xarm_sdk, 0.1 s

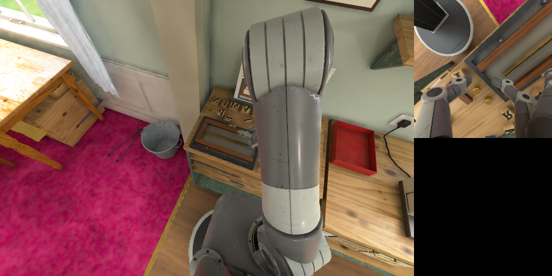R 425 85 106, 1 9 -100, 71 70 7, 42, tips 0 -36 176, 30 124 157, 0 29 178, -30 124 157. Base. Camera 3 179 878, 46 17 -87, 35 -94 0
arm.set_servo_cartesian([425.2, 84.8, 105.9, 176.0, -3.1, 134.5])
arm.set_gripper_position(235)
arm.move_thumb(0.0, -36.1, 175.8)
arm.move_index(30.3, 124.5, 156.6)
arm.move_middle(0.0, 29.2, 177.6)
arm.move_ring(-30.3, 124.2, 157.0)
base.move(0.0, 0.0, 0.0)

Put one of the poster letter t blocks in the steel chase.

arm.set_servo_cartesian([421.4, 75.0, 103.8, 176.2, -3.2, 138.9])
arm.set_gripper_position(233)
arm.move_thumb(0.0, -34.2, 175.8)
arm.move_index(30.3, 124.8, 156.2)
arm.move_middle(0.0, 30.7, 177.9)
arm.move_ring(-30.3, 125.5, 157.0)
